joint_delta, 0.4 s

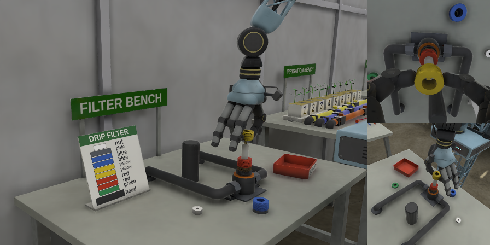R joints -13 16 20 134 -11 31 -51, 439 231 172, 1 0 -100, -5 100 0, 37, tips 0 -31 158, 30 106 170, 0 30 159, -30 107 171. Torso joints 510. Camera -202 1107 448, 70 -68 -21, -69 -72 1

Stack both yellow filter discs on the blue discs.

R477460527513525528530485t500506498i500490506m500488495r500493504
